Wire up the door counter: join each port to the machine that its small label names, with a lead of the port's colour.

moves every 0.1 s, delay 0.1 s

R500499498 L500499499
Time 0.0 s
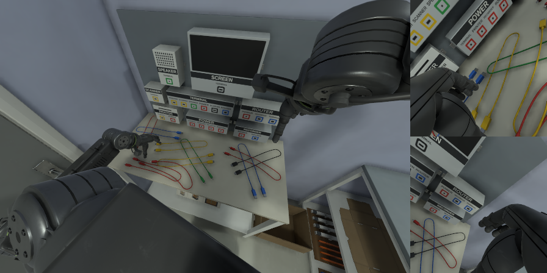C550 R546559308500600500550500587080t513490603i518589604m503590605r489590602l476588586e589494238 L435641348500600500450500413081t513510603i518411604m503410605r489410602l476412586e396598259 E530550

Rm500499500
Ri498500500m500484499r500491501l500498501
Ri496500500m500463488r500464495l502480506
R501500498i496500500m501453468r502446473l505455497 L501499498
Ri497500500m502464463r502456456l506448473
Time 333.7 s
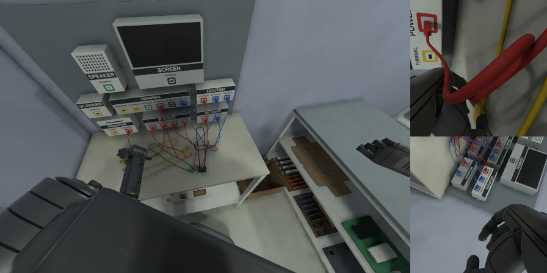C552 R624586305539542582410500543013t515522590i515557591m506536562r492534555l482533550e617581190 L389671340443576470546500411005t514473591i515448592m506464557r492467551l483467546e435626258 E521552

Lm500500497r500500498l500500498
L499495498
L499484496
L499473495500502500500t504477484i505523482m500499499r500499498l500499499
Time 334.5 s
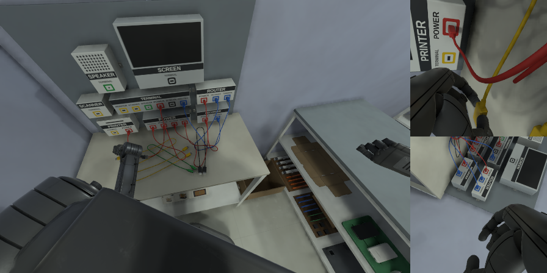C552 R624586305539542582410500543013t515522590i515557591m506536562r492534555l482533550e617581189 L389659338441577476538500408005t515473591i516448592m506462552r492466548l482466543e432626254 E521552

L492471502500529500500t503480487i504521485
L492471502500530500500t503477485i505523483r500499500
L492470502500530500500t504475482i506524480m500500501
L493470502500530500500i506524480r500499500
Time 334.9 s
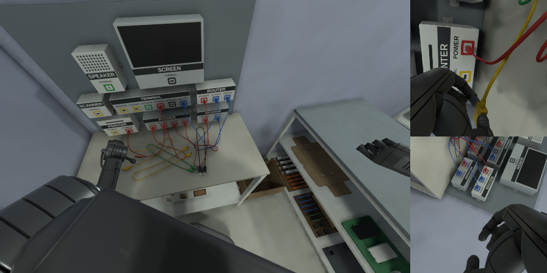C552 R624586305539542582410500543013t515522590i515557591m506536562r492534555l482533550e617581190 L386649339435576497505500400006t515473591i515448592m506462552r491465547l482465542e420621245 E521552

L493471502500530499500
L493474502500528499500t503475482
L494478501500523499500
L495484501500516500500
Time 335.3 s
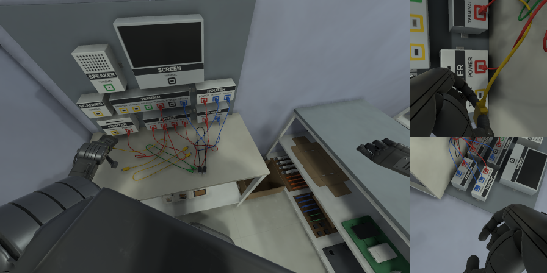C552 R624586305539542582410500543013t515522590i515557591m506536562r492534555l482533550e617581190 L384639341438576519470499405006t516473591i515448592m506462553r492464547l482465542e403608238 E521552

Lt503477483i506523482
Lt502481487i505520486m500500499r500499499
Lt501485491i504516490m500500498l500499499
Lt500489494i503513493m500500499
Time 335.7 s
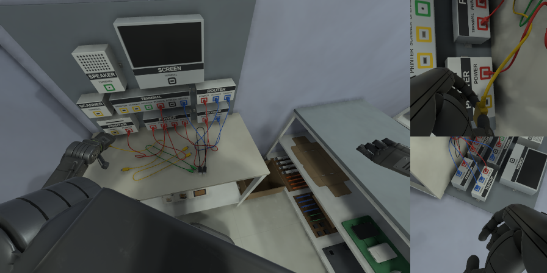C552 R624586305539542582410500543013t515522590i515557591m506536562r492534555l482533550e617581190 L384636342441576525460499408006t516473591i515449592m506462552r492464547l482465542e397601236 E521552

Ll500500501
R499502499 L500502499m500500501
R500508499e500508500 L500508499e498506500
R500517499e500517500 L500517500e497514500
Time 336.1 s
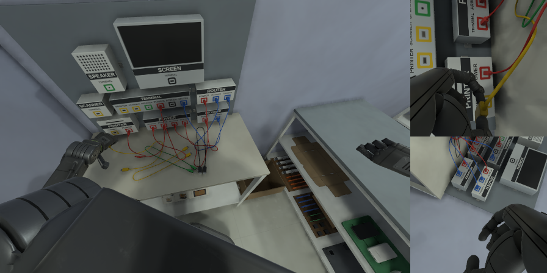C552 R624586305539542582410500543013t515522590i515557591m506536562r492534555l482533550e617581190 L384636341441576525461499408005t514474590i523450592m506462552r492463546l481465543e397601236 E521552

R500525499e500525500 L500525500t504488493i495511492e498522500
R500530500e499529500 L500531500e501527500
R499530500e499528500 L500530499e502527499
R499526499e500526500 L499526499e501526499
